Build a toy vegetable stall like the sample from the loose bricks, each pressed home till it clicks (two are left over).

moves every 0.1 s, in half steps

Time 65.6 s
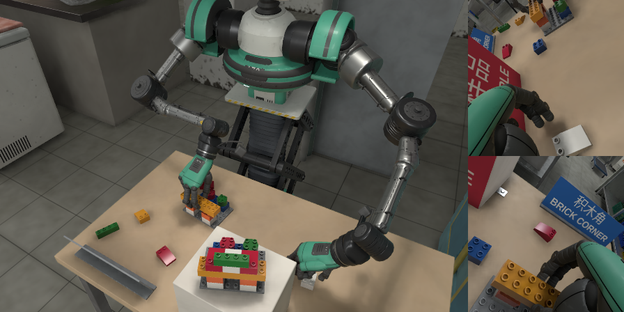C539 R473684425500600500440500420025t515527624i524567626m506567625r490542556l478542551e428639507 L544689368500600500592500461044t515483624i524424625m506423625r490459566l479461559e605615424

R501502502497502499500 L502506499
R499504503 L504512498
R499506503 L504514500
R499506503 L504512500
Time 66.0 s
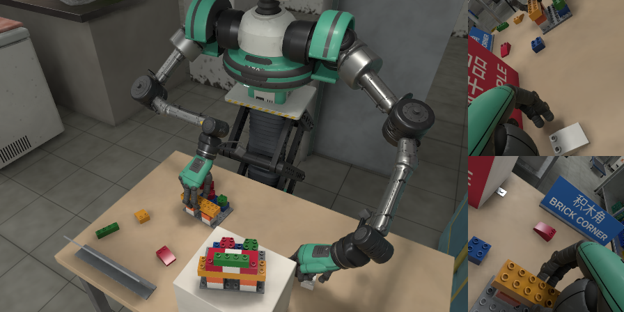C539 R473684425501600498439499421025t515527624i524567626m506567625r490542556l478542551e428640508 L545691368500600500592500461044t515483624i524424625m506423625r490459566l479461559e604616424

R499508503 L502514499
R499508503 L500516500
R499512503 L498518501
R499518503500500500500 L500518500t500497500i499503500m500503500
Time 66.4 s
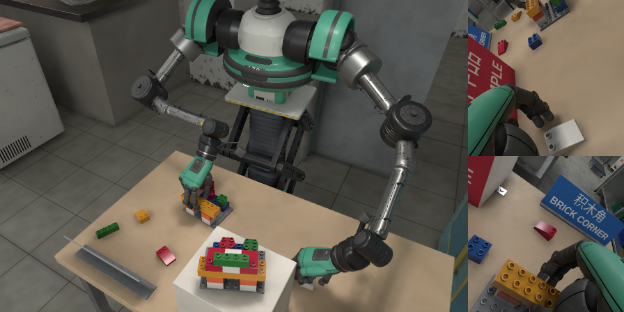C539 R473685426501600498439499421025t515527624i524567625m506567625r490542556l478542551e428640508 L545694368500600500592500461044t515483624i524424625m506423625r490459566l479461559e603618424

R497522504 L500516500t500492500i499509500m500508500
R497526504 L499512498t500494500i500506500m500506500
R497530504 Lt501490499i500504499m500504499r500500499l500500499
R497534504 L498504496t500500501i500502500m500502500r500501500l500501500
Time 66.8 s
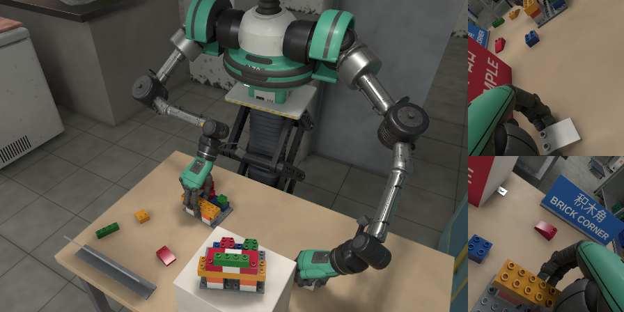C539 R473686426501600497439498421025t515527624i524567625m506567625r490542556l478542551e428641509 L545697368500600500592500461030t515476624i524431625m506430625r490459566l479461559e602619424

Lt500502500i500504500m500504500
Lt500492498i499504499m500504499
Lt502476493i499510497m500510496r500500497l501499498
Lt504463485i498515494m500515493
